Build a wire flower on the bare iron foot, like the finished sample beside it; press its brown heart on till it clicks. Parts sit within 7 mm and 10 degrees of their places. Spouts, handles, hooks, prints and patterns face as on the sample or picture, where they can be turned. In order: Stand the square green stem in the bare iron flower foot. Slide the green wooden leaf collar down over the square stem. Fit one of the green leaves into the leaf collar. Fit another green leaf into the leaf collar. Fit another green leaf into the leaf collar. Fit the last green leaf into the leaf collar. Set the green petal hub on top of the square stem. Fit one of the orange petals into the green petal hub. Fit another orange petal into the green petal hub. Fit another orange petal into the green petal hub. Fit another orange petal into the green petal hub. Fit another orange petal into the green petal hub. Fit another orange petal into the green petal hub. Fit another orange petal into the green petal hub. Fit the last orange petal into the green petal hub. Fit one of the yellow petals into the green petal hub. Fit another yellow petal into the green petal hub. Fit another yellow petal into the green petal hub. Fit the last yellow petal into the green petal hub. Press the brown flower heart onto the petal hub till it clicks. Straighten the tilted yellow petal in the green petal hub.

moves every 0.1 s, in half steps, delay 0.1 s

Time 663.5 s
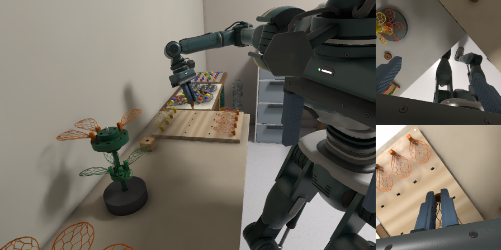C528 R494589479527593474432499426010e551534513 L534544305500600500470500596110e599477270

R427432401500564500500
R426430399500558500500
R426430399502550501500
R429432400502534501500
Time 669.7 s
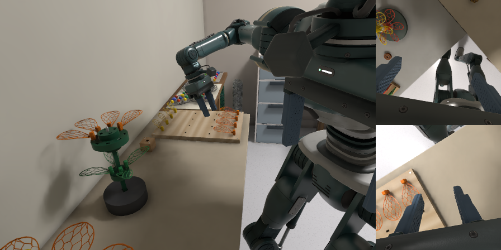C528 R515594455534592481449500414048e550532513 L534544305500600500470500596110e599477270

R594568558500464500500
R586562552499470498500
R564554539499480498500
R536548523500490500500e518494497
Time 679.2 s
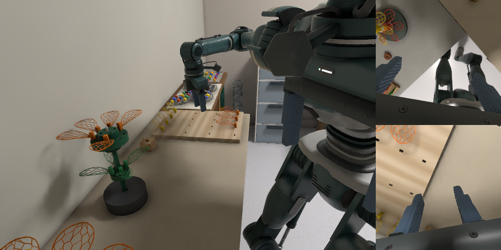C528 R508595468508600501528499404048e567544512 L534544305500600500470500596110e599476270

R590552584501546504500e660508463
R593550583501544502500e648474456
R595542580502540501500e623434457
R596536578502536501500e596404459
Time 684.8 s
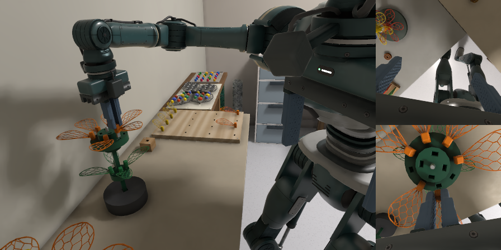C528 R447564387500600500555500583010e485521449 L534544305500600500470500596110e599476271

R499502502
R497504503497500497500
R497506503494500495500
R497508503494500493500
R499510502494500495500
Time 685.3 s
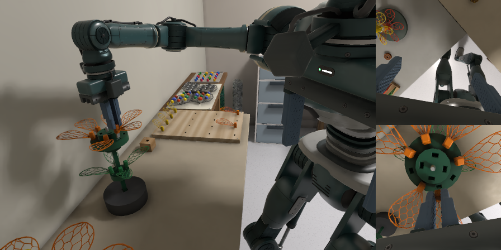C528 R446565387502600497555501583010e485523450 L534544305500600500470500596110e599476271

R499510502
R500508500
R500510500
R502510499
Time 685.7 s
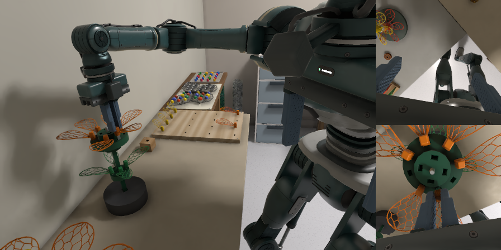C528 R446566388504600495556502583010e485524451 L534544305500600500470500596110e599476271

R502510499
R500510500
R500512500
R500508500
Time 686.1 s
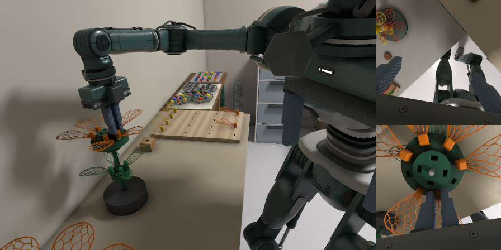C528 R446569387504600495555502583010e485525451 L534544305500600500470500596110e599476271

hold
hold
hold
R500502500500500500507
hold
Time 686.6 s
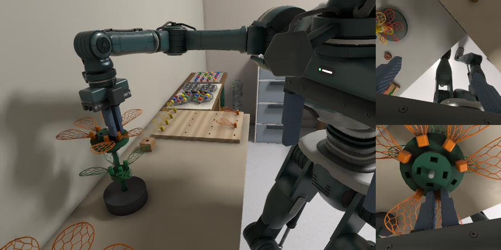C528 R446570387503600495556502583010e485525451 L534544305500600500470500596110e599476271

hold
hold
R500498500
R500480500
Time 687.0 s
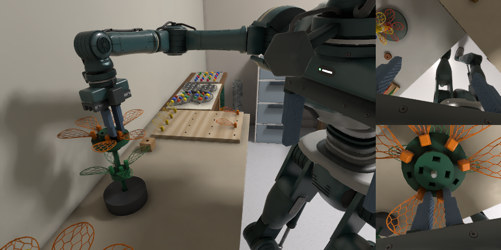C528 R446570387503600495556502583017e485525451 L534544305500600500470500596110e599476271

R501460502500502500531e502474499
R515454516500508500500
R532460537500514500500
R553470568500526500500
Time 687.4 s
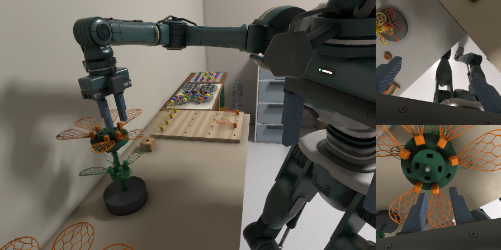C528 R448562390503600495559502581039e486521452 L534544305500600500470500596110e599476271

R570478594500540500500
R578490608500550500500
R576504615502556499500
R572520616504562499500e577510613
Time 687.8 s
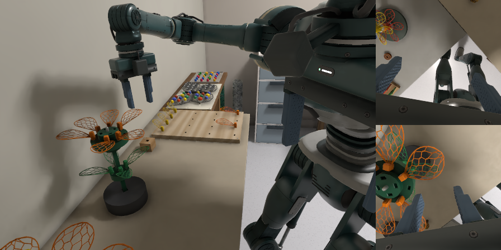C528 R463559409501600495580503560048e494521473 L534544305500600500470500596110e599476271

R570534615504564499500
R567544614502568499500
R565554612504572499500
R566560610504574499500
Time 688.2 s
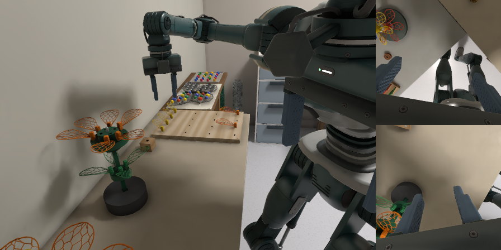C528 R479568436499600497600502509048e518526501 L534544305500600500470500596110e599476271

R566562603504574499500
R570564602503576497500
R572564602503576497500
R576562601503576497500e638506528
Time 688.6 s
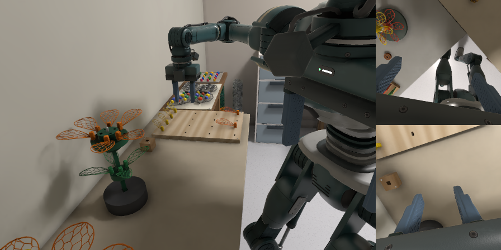C528 R494582458499600500589501455048e545529512 L534544305500600500470500596110e599476271

R577558598503576497500e636504514
R581556597503574497500e636498501
R585554596503574497500e632492488
R589552595503570497500e629488477
